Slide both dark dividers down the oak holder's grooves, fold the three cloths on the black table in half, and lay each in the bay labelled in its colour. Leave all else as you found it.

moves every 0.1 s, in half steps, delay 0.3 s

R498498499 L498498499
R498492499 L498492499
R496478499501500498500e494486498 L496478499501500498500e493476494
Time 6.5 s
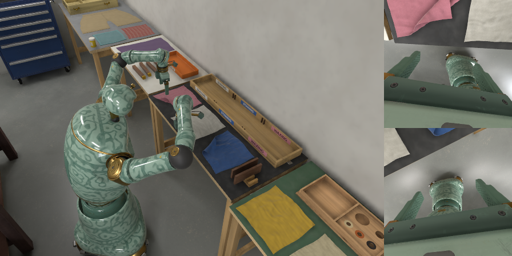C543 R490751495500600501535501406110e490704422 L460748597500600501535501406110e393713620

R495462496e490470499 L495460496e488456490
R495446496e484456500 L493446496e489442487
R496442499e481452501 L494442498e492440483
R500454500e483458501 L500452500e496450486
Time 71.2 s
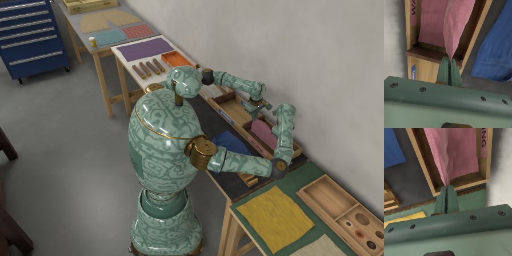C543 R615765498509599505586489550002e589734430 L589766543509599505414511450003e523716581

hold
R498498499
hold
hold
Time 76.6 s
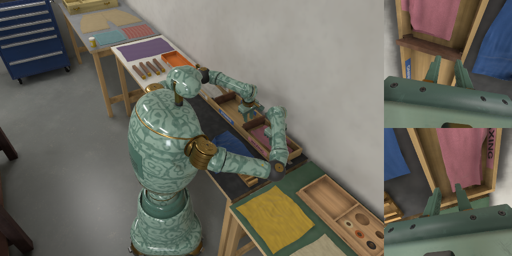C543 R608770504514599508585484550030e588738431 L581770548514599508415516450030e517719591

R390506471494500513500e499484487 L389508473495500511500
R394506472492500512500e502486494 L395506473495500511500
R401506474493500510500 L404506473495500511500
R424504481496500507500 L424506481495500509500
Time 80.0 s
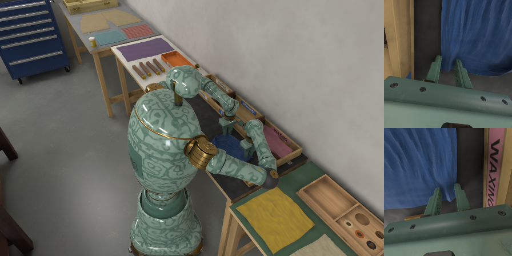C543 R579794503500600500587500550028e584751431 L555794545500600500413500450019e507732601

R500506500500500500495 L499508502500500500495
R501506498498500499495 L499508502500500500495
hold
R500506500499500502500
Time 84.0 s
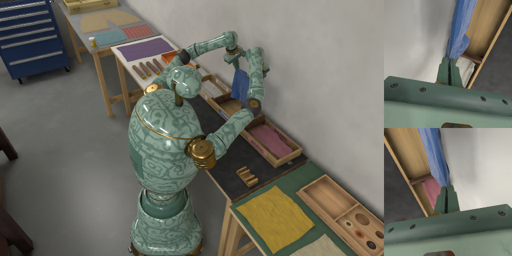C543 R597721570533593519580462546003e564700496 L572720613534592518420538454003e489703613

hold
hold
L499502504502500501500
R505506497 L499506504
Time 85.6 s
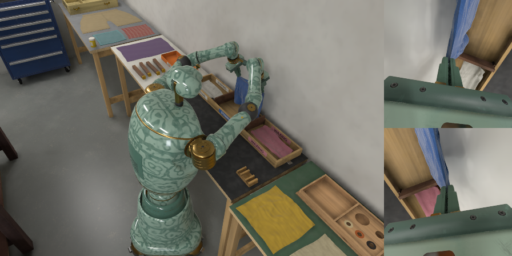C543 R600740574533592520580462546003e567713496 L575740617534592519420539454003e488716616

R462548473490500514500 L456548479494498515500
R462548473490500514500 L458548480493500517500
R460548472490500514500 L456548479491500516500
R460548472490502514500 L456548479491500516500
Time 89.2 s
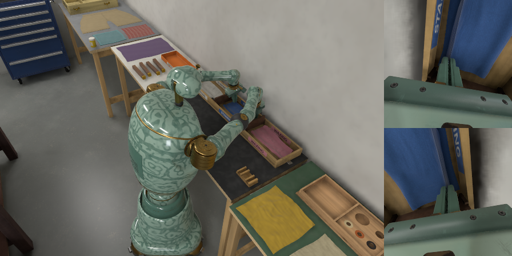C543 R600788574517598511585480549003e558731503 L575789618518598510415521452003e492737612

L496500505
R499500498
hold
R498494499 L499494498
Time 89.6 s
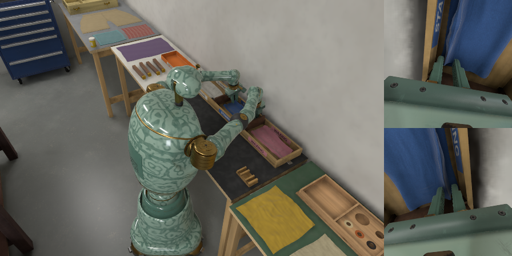C543 R601788574518598511585479549031e559732503 L575789618518598510415521451030e492737612

R498484499 L499484498
R498468499 L498468499
R499454498 L498454499
R491446493499500504500 L491446493497500503500
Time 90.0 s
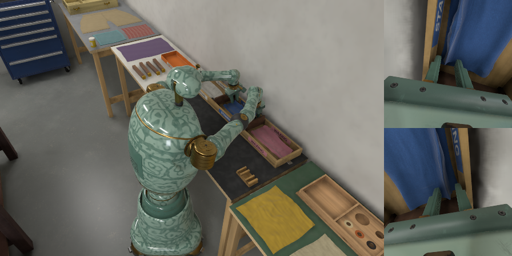C543 R600787574518598510584479549031e559731503 L575788618518598510415521451030e492736612

R480446488496502507500 L478444488496500505500
R460452479493502510500 L460450479495500511500
R445458468492500514500 L444458470491500516500
R440466461491500518500e531504469 L435464465488500520500
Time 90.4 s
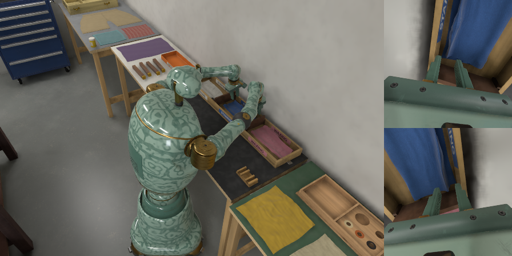C543 R599777573516598509585482549031e562728501 L573777617516598509415519451030e491731613

R440474461488500520500e523498475 L435470465488500520500
R450482470489500516500e514498485 L447480473492500514500
R468490481493500510500 L466488480493500510500
R484494489 L484494489
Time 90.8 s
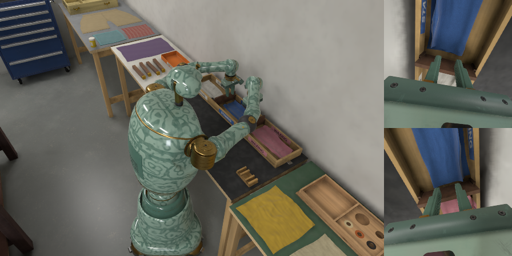C543 R587769566505600503586494550031e568728495 L561769611505600503414506450030e486725617

hold
R499498498499500502500
hold
hold
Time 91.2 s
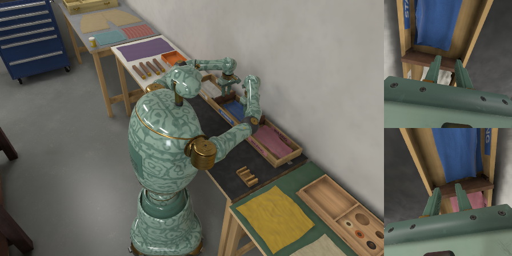C543 R583768563501600500587499550031e570729493 L557768608500600500413500450030e484723617

R498500499
hold
hold
R498500499
L499498498
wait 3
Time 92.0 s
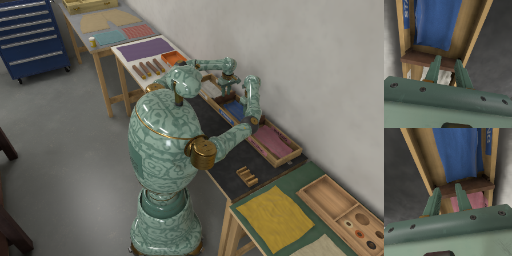C543 R583768563500600500587500550031e570729493 L557768608500600500413500450030e484723617

R486492490500500500540 L485492494500500500540
R471482477500500500540 L466484486500500500540
R451470459500500500540 L440470477500500500540
R434462446500500500540 L421462472500500500540
R426458438499500502538 L409458468
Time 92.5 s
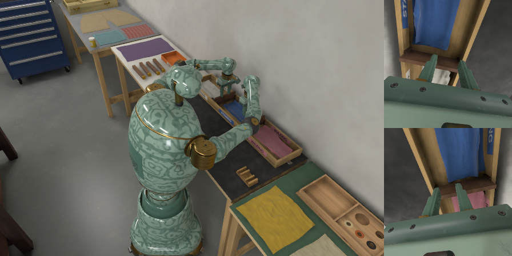C543 R580767561500600500586500550063e572729491 L554766607500600500413500450070e482722619

R428460438 L412458467
R443468451 L430468474
R460478466 L453478483
R480490484 L477488492
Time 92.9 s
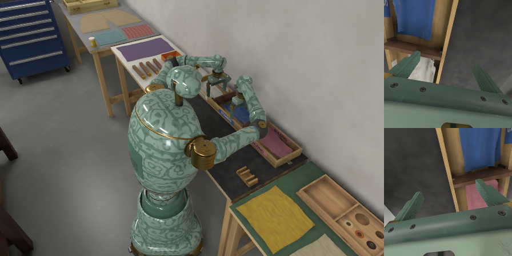C543 R568759551501600501586499550110e578725483 L539759602501600500413501450110e471718622

hold
R498498499
hold
hold
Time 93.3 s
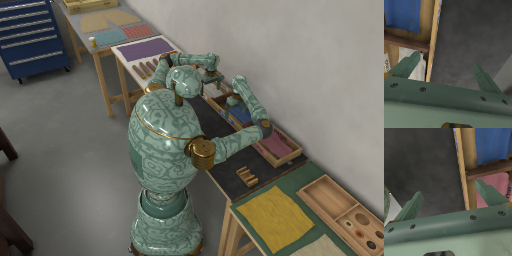C543 R561756545500600500586500550110e581720478 L530755599501600500413501450110e462715623

hold
R501498498
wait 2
R500498500
hold
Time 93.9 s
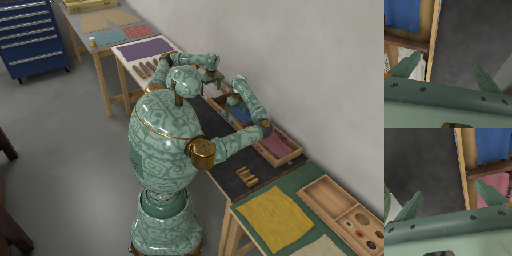C543 R561756545500600500586500550110e581719478 L530755599500600500413500450110e463715623

hold
hold
hold
hold
hold
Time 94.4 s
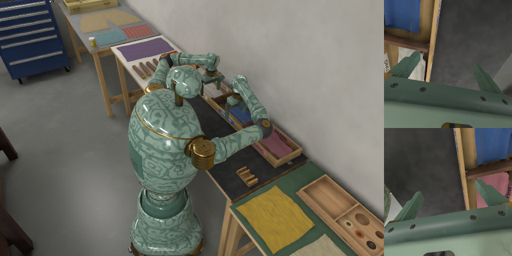C543 R562755545500600500586500550110e581719478 L531755599500600500413500450110e463715623

hold
hold
hold
hold
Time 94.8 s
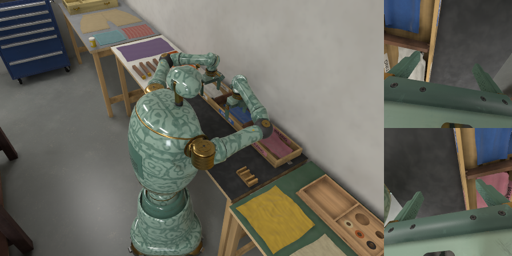C543 R562755545500600500586500550110e581719478 L531755599500600500413500450110e463715623

done
